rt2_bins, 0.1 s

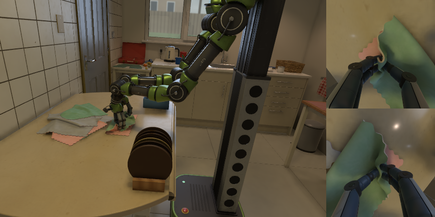R 585 -99 802, -26 -26 -93, -66 -66 37, 1, tips 0 -11 147, 12 6 148, -12 8 148. L 583 82 802, -26 26 -93, 66 -66 -37, 0, tips 0 9 147, 12 -6 148, -12 -6 148. Base. Camera 305 1119 1342, 3 -93 -36, -100 -6 6

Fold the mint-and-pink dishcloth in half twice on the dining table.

0 128 128 128 129 127 128 254 128 128 128 128 128 128 128 128 128 128 128 128 127 127 128 255 128 128 128 128 128 128 128 128 128 128 128 128
